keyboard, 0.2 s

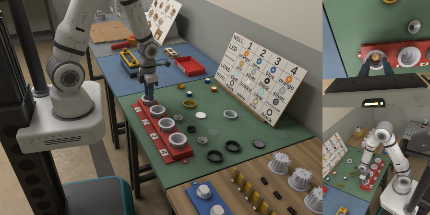R -52 653 1018, 1 100 0, 40 0 -92, 35. Base. Camera 727, 0 58 82, 100 -1 0

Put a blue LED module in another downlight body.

> z8
